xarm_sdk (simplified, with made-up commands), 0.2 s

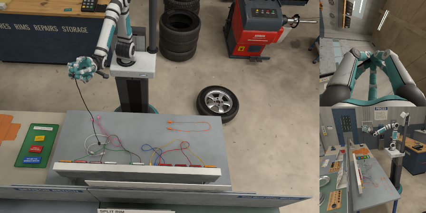R 602 -107 1707, 82 -13 56, -54 -51 67, 6, tips 0 -16 145, 6 -6 140, 6 5 140, -4 8 141, -15 3 143. Base. Camera 1194 247 2393, -55 1 -84, -4 100 4
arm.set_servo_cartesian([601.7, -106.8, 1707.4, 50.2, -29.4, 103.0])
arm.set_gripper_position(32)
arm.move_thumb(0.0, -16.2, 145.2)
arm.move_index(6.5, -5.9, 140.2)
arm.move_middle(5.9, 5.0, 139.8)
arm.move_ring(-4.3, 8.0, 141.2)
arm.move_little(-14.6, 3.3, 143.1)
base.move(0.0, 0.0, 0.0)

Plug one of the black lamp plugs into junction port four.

arm.set_servo_cartesian([601.8, -106.8, 1707.5, 50.2, -29.4, 103.0])
arm.set_gripper_position(0)
arm.move_thumb(0.0, 0.7, 135.1)
arm.move_index(-5.4, 2.1, 131.0)
arm.move_middle(-3.1, -3.9, 131.5)
arm.move_ring(3.6, -4.8, 131.5)
arm.move_little(7.3, 1.2, 129.9)
